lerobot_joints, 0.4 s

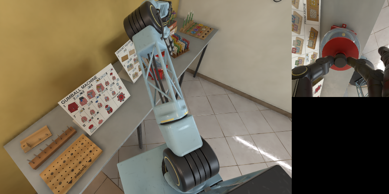R joints -2 57 -45 65 39 72 95, 853 -289 278, 0 1 -100, -72 -70 -1, 24, tips 0 -25 175, 30 95 177, 0 22 178, -30 100 175. Torso joints 626. Base. Camera 9 175 919, 56 -23 -80, -38 -93 0
{"j1.pos": -1.7, "j2.pos": 56.8, "j3.pos": -45.1, "j4.pos": 65.2, "j5.pos": 38.8, "j6.pos": 72.3, "j7.pos": 95.1, "grip.pos": 16, "thumb_x.pos": 0.0, "thumb_y.pos": -25.3, "thumb_z.pos": 175.3, "index_x.pos": 30.3, "index_y.pos": 94.5, "index_z.pos": 176.6, "middle_x.pos": 0.0, "middle_y.pos": 22.5, "middle_z.pos": 177.6, "ring_x.pos": -30.3, "ring_y.pos": 99.6, "ring_z.pos": 174.7, "t1.pos": 625.7, "forward.pos": 0.0, "left.pos": 0.0, "turn_left.pos": 0.0}

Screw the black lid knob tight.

{"j1.pos": -4.4, "j2.pos": 59.8, "j3.pos": -52.6, "j4.pos": 64.8, "j5.pos": 45.6, "j6.pos": 75.2, "j7.pos": 134.0, "grip.pos": 7, "thumb_x.pos": 0.0, "thumb_y.pos": -17.0, "thumb_z.pos": 172.7, "index_x.pos": 30.3, "index_y.pos": 94.1, "index_z.pos": 176.8, "middle_x.pos": 0.0, "middle_y.pos": 8.5, "middle_z.pos": 173.0, "ring_x.pos": -30.3, "ring_y.pos": 99.4, "ring_z.pos": 174.9, "t1.pos": 625.3, "forward.pos": -0.1, "left.pos": 0.0, "turn_left.pos": 0.0}
